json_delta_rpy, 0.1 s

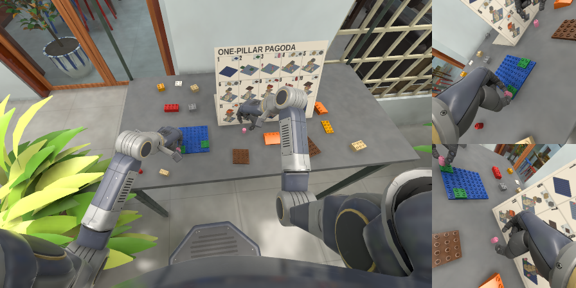R 525 -179 56, 0 0 -100, 77 63 0, 20, tips 15 22 125, 16 71 125, 6 44 75, -10 40 66, -22 39 60. L 457 98 36, 4 -2 -100, -87 49 -4, 3, tips 15 -34 124, 16 -58 125, 7 -45 62, -10 -43 56, -22 -42 51. Base. Camera 100 -8 644, 51 -6 -86, -12 -99 0

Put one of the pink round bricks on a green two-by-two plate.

{"left": {"grip": 0.00}}
